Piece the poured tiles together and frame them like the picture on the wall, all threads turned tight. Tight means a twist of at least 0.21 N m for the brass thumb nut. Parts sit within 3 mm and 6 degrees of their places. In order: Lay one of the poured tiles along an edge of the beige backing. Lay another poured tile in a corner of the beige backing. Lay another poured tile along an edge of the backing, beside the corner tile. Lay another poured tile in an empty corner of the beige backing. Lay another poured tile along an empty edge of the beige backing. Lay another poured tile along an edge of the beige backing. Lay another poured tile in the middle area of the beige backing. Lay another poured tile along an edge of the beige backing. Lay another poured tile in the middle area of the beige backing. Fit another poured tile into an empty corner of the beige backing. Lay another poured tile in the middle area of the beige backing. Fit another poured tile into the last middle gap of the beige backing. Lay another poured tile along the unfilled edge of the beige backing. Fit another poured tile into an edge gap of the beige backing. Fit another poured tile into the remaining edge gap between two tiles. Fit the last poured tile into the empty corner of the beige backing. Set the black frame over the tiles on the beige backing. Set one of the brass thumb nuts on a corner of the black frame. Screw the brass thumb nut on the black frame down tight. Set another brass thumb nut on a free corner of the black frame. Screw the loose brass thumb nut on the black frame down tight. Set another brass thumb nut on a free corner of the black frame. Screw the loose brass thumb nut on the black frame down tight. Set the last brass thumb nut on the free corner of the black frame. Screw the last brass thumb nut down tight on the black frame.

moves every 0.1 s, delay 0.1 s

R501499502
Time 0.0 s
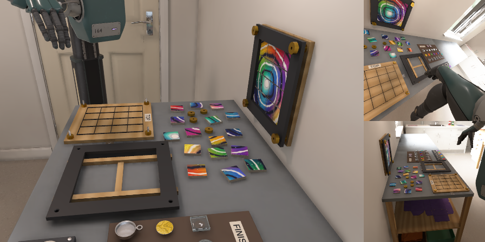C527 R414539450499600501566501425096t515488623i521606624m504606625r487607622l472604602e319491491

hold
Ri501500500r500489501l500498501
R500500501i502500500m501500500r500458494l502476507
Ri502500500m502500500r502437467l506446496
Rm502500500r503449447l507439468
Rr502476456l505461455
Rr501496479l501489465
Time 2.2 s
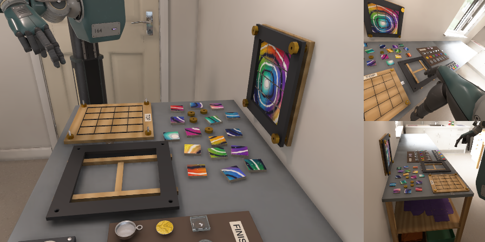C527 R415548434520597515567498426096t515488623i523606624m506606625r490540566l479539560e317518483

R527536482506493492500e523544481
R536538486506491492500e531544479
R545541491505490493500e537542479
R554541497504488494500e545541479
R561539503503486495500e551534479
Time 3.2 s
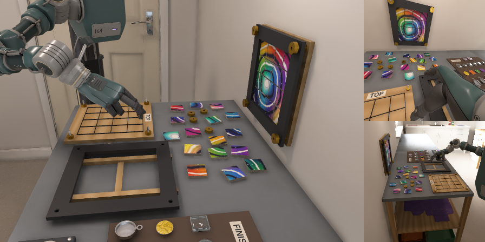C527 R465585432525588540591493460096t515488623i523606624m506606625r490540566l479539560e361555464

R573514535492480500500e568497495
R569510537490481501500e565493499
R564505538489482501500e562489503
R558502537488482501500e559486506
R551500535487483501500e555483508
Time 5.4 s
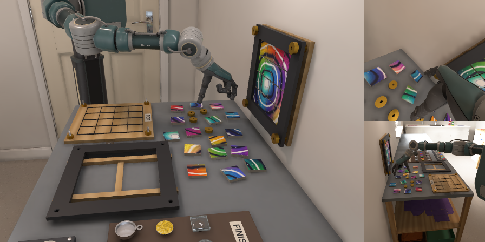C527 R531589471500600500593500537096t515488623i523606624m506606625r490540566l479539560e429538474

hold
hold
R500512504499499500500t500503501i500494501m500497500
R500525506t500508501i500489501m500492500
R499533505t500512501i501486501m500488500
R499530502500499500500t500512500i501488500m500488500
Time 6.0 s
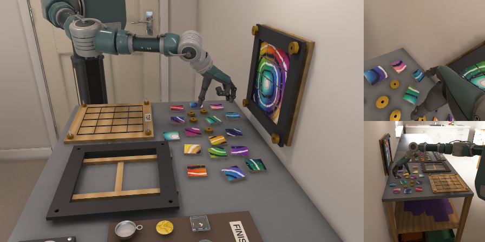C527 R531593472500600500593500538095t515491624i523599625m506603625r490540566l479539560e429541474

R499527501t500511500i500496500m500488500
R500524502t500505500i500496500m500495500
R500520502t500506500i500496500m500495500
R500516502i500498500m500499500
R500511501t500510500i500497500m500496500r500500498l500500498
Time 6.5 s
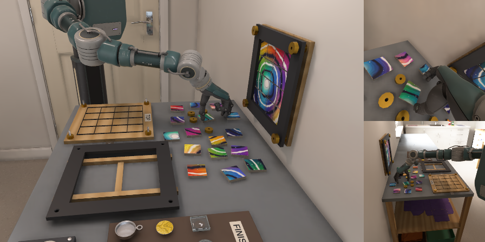C527 R531607472500600500592500539068t515505624i524587626m506589625r490540566l479539560e430548477

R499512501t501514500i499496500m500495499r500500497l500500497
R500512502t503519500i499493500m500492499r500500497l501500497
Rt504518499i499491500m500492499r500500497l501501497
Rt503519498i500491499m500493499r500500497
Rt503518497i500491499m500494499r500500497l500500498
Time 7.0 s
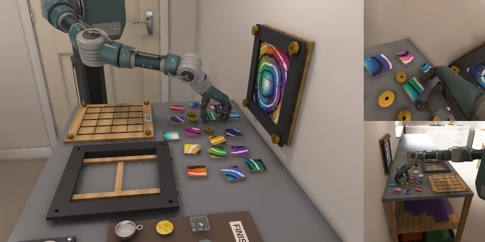C527 R531608472500600500592500539052t513514624i523582626m506580624r490540563l479539556e431549479

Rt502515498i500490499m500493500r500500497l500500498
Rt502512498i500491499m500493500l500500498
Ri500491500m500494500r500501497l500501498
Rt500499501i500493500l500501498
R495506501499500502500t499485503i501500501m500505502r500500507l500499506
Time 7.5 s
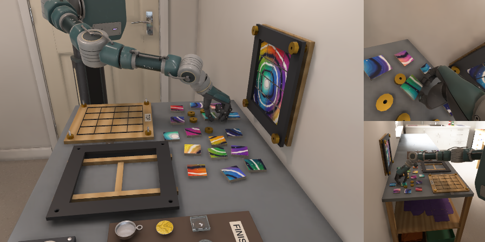C527 R532609473502600501592498538022t516535621i523574624m506569624r490540559l479540553e431549479

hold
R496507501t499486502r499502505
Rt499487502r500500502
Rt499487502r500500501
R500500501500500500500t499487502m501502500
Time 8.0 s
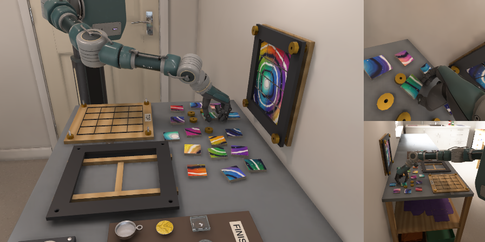C527 R532608473501600500592499538033t516526623i524575625m506573625r490541565l478539559e431549478

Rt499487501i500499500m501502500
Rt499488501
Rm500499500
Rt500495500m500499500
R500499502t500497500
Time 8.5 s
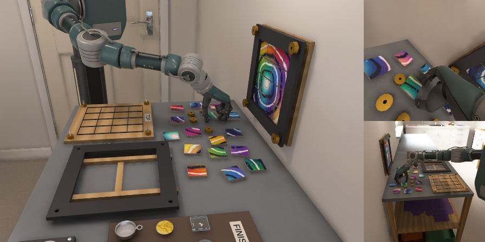C527 R532608473501600500592499538044t515515625i524574625m507575625r490540566l478539559e431549478

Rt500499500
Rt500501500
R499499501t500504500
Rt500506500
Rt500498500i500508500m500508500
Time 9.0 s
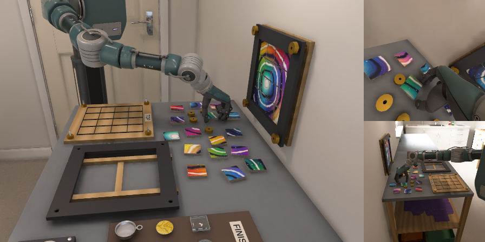C527 R532608473501600500592499538045t515514625i524574625m507574625r490540566l478539559e431549478

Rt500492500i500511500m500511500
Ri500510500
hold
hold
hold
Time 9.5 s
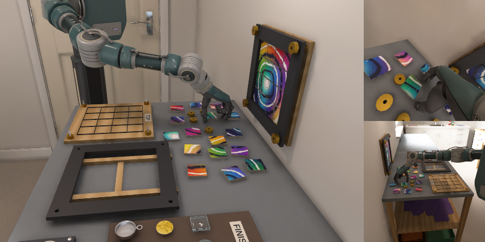C527 R532608473501600500592499538061t515509625i524585625m507584625r490540566l478539559e431549478

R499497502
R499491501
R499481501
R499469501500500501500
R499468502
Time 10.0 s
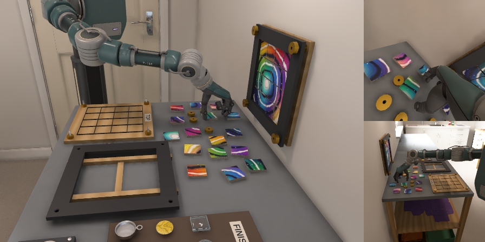C527 R532603473501600500592499538062t515508625i524585625m507585625r490540566l478539559e430548477

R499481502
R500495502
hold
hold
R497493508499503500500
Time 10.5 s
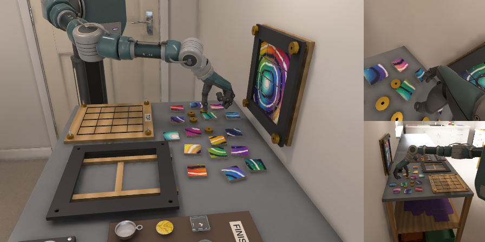C527 R532597472500600500592500538062t515508625i524585625m507585625r490540566l478539559e430544476

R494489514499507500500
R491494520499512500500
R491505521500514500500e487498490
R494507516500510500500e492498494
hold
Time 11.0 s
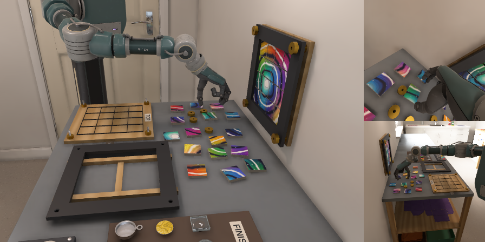C527 R528596480500600499597500523062t515508625i524585625m507585625r490540566l478539559e424542471

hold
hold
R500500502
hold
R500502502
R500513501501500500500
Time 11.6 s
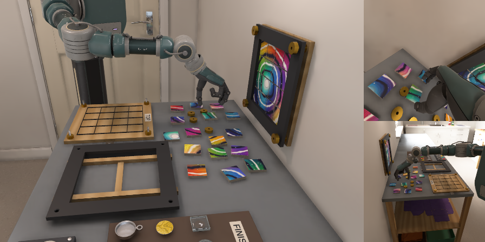C527 R528596480500600499598500521062t515508625i524585625m507585625r490540566l478539559e423542470

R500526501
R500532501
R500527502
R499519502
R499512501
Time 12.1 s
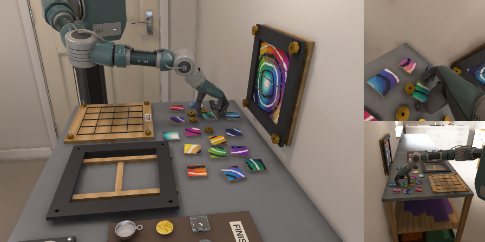C527 R528608480500600501598500521062t515508625i524585625m507585625r490540566l478539559e424548472

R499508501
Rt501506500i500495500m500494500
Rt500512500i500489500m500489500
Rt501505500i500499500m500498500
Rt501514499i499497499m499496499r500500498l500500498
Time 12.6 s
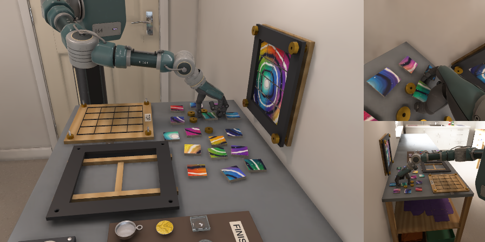C527 R528608480500600500598500521056t515508625i524579626m507579625r490540566l478539559e424549473

Rt501521498i499494499m499494499r500500497l501500497
Rt501521498
Rt501521498i500493500m500494499r500500497l501501497
Rt501520497i500493499m500494499r500500497
Rm500493498l500500498
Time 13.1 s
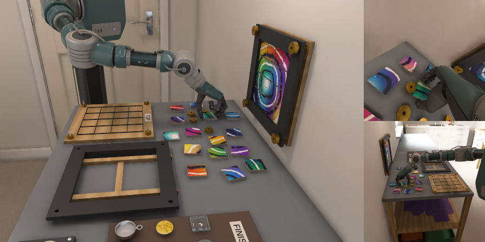C527 R528608480499600500598501521044t515516624i523575625m506575625r490540562l479540555e424549473

Rm500493498r500500497l500500498
Ri499493499l500500498
R500500501500500500500m500493499r500501497l500501498
hold
hold
Rr499501499l500501499
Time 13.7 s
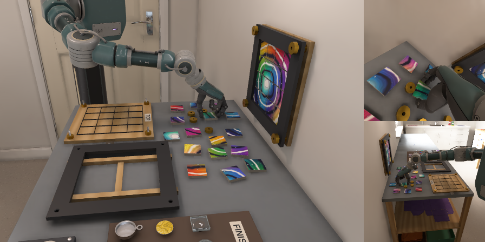C527 R529608480498600500598502521043t515516624i523574625m506574625r490541558l479541552e425549473

hold
R500499502
Rm500492498r500501499
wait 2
Rt501514498i500494499m500494498
Rt500505500i500498500m500498500
Rt500499500i500501500m500501500
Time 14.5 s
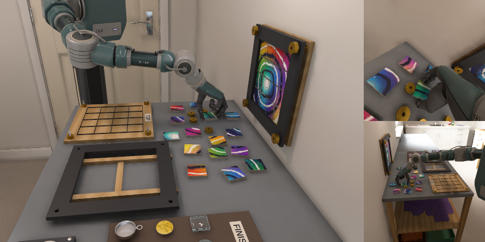C527 R528608480499600500598501521043t515516624i523575625m506575625r490542556l478542551e424549473

Rt500499500i500501500m500501500
Rt500498500i500502500m500502500
Rt500498500i500503500m500502500
Rt500495500i500506500m500506500r500499502l500499501
Rt500494500i500508500m500508500r500497503l501498503
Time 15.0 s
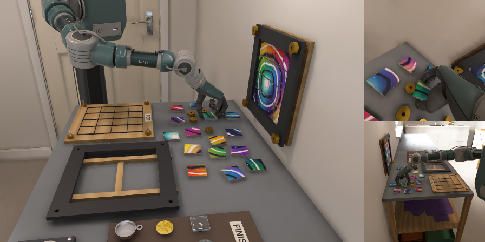C527 R528608480499600500598501521049t515513624i524578625m507577625r490542556l478542551e424549473

Rr500499506l501498505
Rt500498500r500499504
Rr500500503
Rr500500502l500500502
R499499501r500500502
R499497501500500499500r500500502l500500502
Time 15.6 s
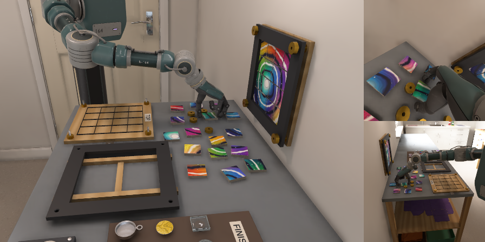C527 R528608480499600500598501521062t515508624i524585625m507585625r490540563l479539557e424549473

R499491501r500500502l500500502
R499478501r500500502
R499468501500500499500
R499474502
hold
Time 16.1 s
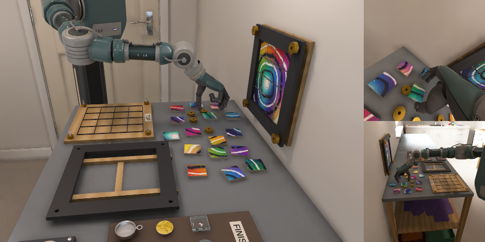C527 R528599480501600501598499521062t515508624i524585625m507585625r490540566l478539559e423546471

hold
hold
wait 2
R501500502
hold
hold
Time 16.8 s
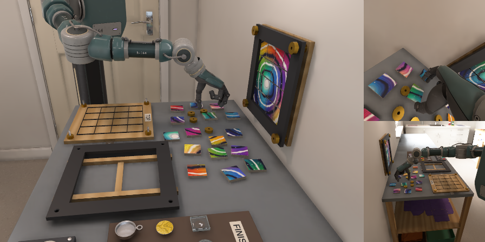C527 R528598480501600501598499521062t515508624i524585625m507585625r490540566l478539559e422545471

hold
R501492504500501500500
R503486509
R509487522499502500500
R514494535499502500500e517492508
R518499542500503501500e521495513
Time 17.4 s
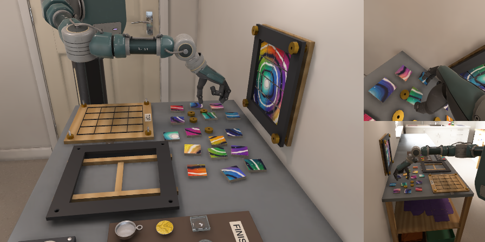C527 R530595483501600501598499519062t515508624i524585625m507585625r490540566l478539559e424543471

R517500539500503501500e521497514
R513503532500503500500
R509505523499503500500
R505505513
R502502506500501500500
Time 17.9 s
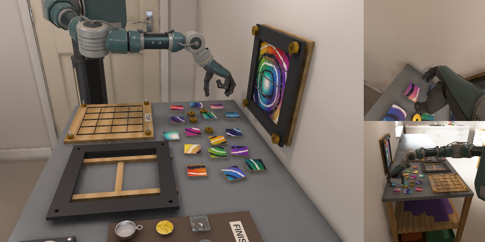C527 R537596500500600500599500514062t515508624i524585625m507585625r490540566l478539559e432541477

hold
hold
hold
hold
R499514501500499500500
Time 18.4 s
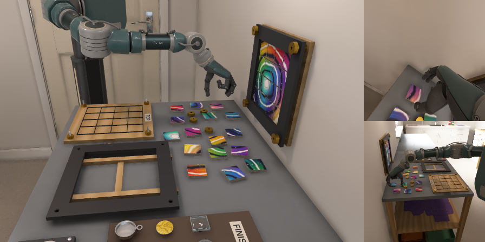C527 R537596502500600500599500514062t515508624i524585625m507585625r490540566l478539559e433542478

R499527501
R499533502
R500527501
R499520502
R499513501
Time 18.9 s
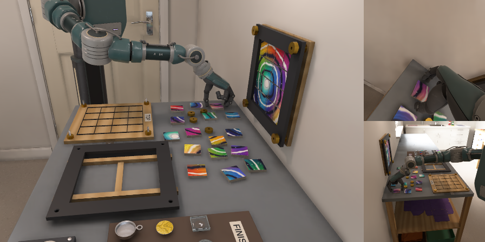C527 R537608502500600500599500515062t515508624i524585625m507585625r490540566l478539559e433548479

hold
R499508501t501503500i500497500m500497500
Rt501509500i500491500m500492500
Rt501502500i500499500m500499500
Rt501510500i500498500m500497500r500500499
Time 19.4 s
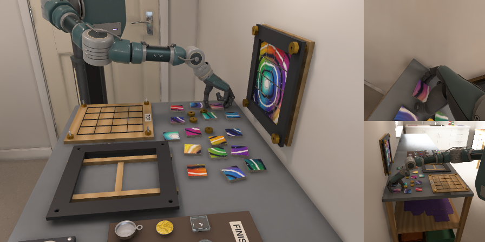C527 R537608502500600500599500515059t514507624i524580625m507582625r490540566l478539559e434549480

Rt501518499i499495500m500494499r500500497l501500497
Rt502521498i499493499m500492499
Rt502521498i499492499r500500497
Rt502519497i500492499m500494499r500500497l501501498
Rt501517498i500492499m499493499l501501498
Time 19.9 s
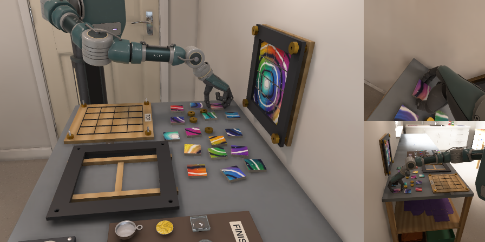C527 R537609502499600500599501515045t515516624i523576625m507576624r490540562l479539556e434549480

Rr500500497l500500498
Rt501517498r500500497l500500498
Rt501518498m500493499l500500498
R500500501500500500500i500492500r500501498l500501498
hold
hold
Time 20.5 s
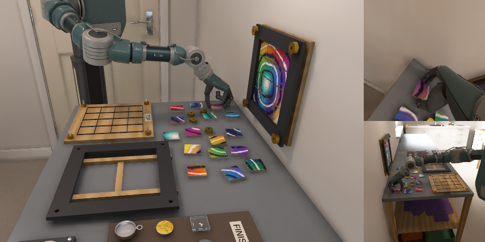C527 R537608502499600500599501515043t515517624i523575625m506575625r490540558l479540553e434549480

Ri499492499m500492498r499501499l500501499
hold
R500499501
Rt502518497i499492498r500501499
hold
hold
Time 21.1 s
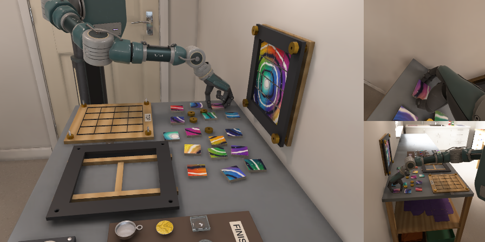C527 R537608502499600500599501515043t515517624i523575625m507575625r490542556l478542551e434549480

Rt501514498i499493499m500494499r500501499
Rt500505500i500497500m500498500r500501500
Rt500499500i500501500m500501500r500499500
Rt500499500i500501500m500501500r500499500
Rt500499500i500502500m500502500
Rt500498500i500502500m500502500
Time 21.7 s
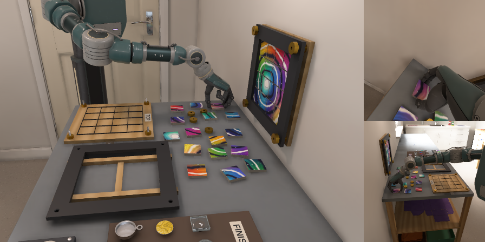C527 R537608502499600500599501515046t514515625i523576625m507576625r490542556l478542551e434549480

Rt500495500i500505500m500505500r500500501l500500501
Rt500493500i500508500m500508500r500499502l500499504
Rr500499506l500499503
Rt501497500r500499504l501498505
Rl500500503
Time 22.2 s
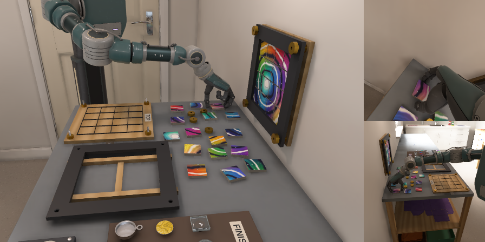C527 R537608502499600500599501515060t514509625i523584625m507584625r490541559l478541554e434549480

R499497502r500501504l500500503
R498493502499500499500l500500502
R498480501
R499469501500500499500t500501500r500500502
R500472501r500499501l501499501
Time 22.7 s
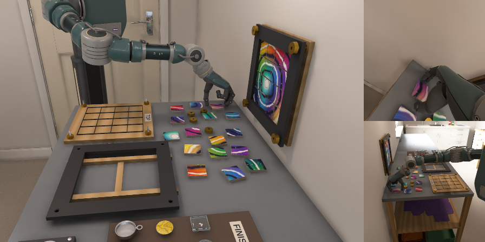C527 R537605502500600500599500514063t515508625i523585625m507585625r490541565l478540558e433547479

Rr500499501
hold
hold
hold
R495491501
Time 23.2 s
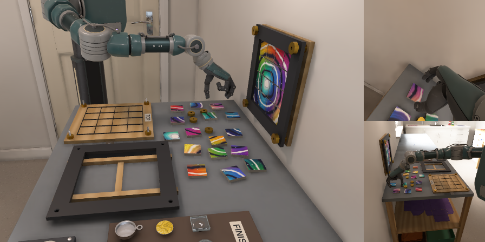C527 R537598502500600500599500515062t515508625i523585625m507585625r490540566l479539559e433544478

R488483500
R472484496500501500500
R456494494500502500500e462496474
R446500492500502500500e453498472
R444500493500502500500
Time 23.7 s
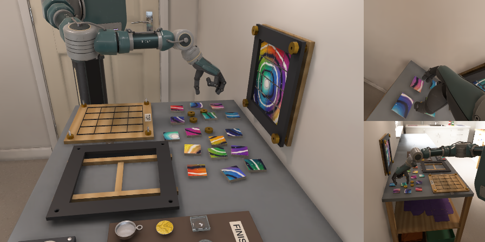C527 R524594500501600500599499513062t515508625i523585625m507585625r490540566l479539559e424542471

R446500493500502501500
R450502494500502501500
R460506495500502501500
R472509497
R486507499500501501500
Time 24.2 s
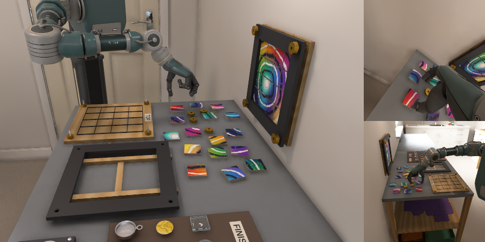C527 R500595495501600500600499509062t515508625i523585625m507585625r490540566l479539559e401543461

hold
R500501502
hold
hold
R500513501
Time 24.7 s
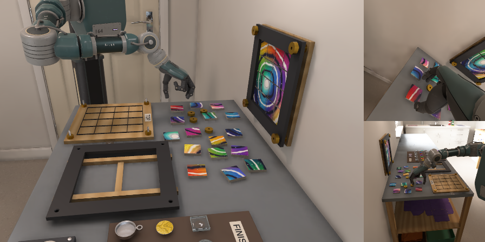C527 R498596495500600500600500509062t515508625i523585625m507585625r490540566l479539559e398544460

R500527501e501510503
R500533501
R501527501
R501520502
R500513502
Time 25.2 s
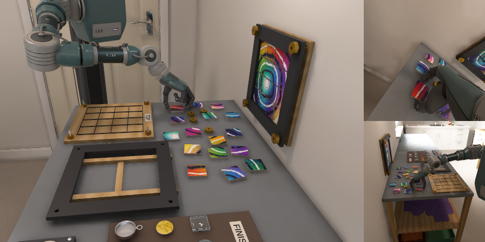C527 R498608495500600500600500509062t515508625i523585625m507585625r490540566l479539559e398548461

R499509501t500503500i500497500m499497500
Rt500509500i500492500m499492500
R499508501500500500500t500512500i500489500m500489500
Ri500495500m500494500
Ri500495500m500495500
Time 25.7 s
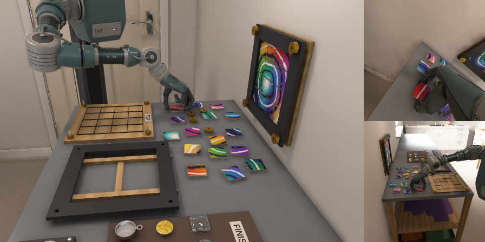C527 R498608495500600500600500509055t514508624i524578625m506578625r490540566l479539559e399549462

Rt501504500i500498500m500499500
Rt501510499i500494499m500495499r500500498l500501498
Rt501517498i499490498m500492498r500500497l500500497
Rt502519498i499490499m500492498l501500497
Rt502520498i499492499m500493499r500500497l501501498
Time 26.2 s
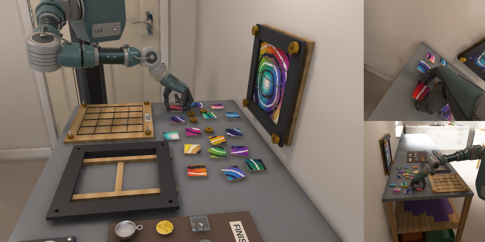C527 R498609495499600500600501509045t515512624i523572624m506572624r490540564l479539557e399549462

Rr500500497l501501498
Rt502520498i500493499l500500498
R499508500m500494498r500500497l500500498
Rt501520498m500494499l500500498
R500500501500500500500t501519498r500501497l500501498
Rl500501498
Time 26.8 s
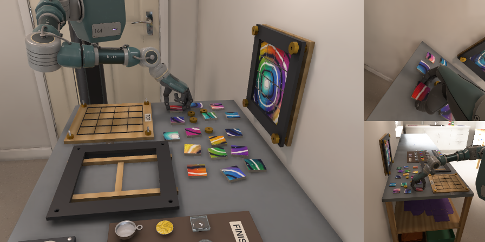C527 R498609495499600500600501509044t515512624i524571625m507570624r490540559l479540554e399549462

Ri499493499m499493498
Rr499501499l500501499
hold
R500499501
Rr500501499
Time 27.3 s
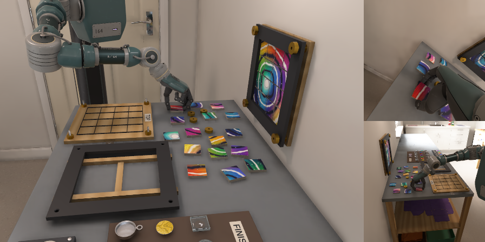C527 R499608495499600500600501509043t515513624i523571625m506571625r490542557l478542551e399549462

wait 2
Rt501514498i500493498m500494498r500501499
R500500502t500505500i500497500m500498500r500501500
Rt500499500i500501500m500501500r500499500
Rt500499500m500501500r500499500
Rt500499500i500502500m500502500
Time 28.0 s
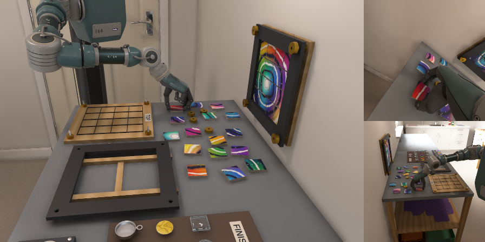C527 R499608495499600500600501509046t515511624i524573625m506572625r490542556l478542551e399549462

Rt500498500i500503500m500502500
Rt500496500i500507500m500507500r500500501l500500501
Rt500493500i500512500m500514500r500498503l501498503
Rt500497500r500499506l501498505
Rt500501500m500510500r500499504l500499504
R500499501r500500503l500499502
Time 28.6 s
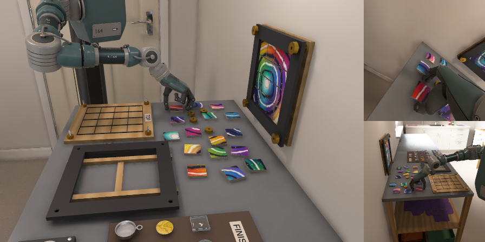C527 R499608495499600500600501509064t515506625i524585625m506586625r490540561l479540555e399549462

R499497501r500500502l500500502
R498493501m500501500r500500502
R498480501500500499500m500497500r500500502l500500502
R499469501r500500502l500500502
R500473501m500497500r500500502
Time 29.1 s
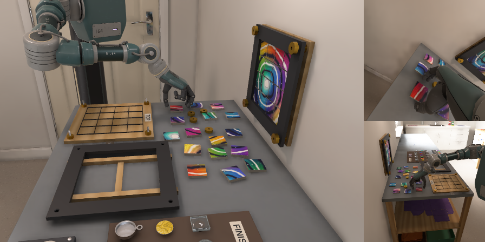C527 R498603495500600500600500509063t515508624i524585625m506588625r490540564l478539558e398548461

hold
Rr500500501
hold
R500500502
R499497502
R498491501499502499500
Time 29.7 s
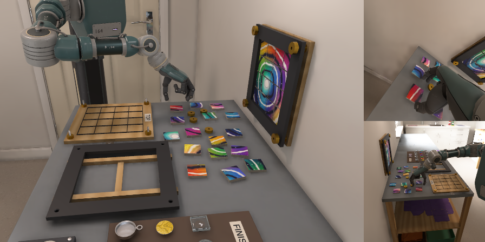C527 R498599495500600500600500509062t515508624i524586625m506586625r490540566l478540559e397545460

R498489500
R499493501500502500500
hold
hold
hold
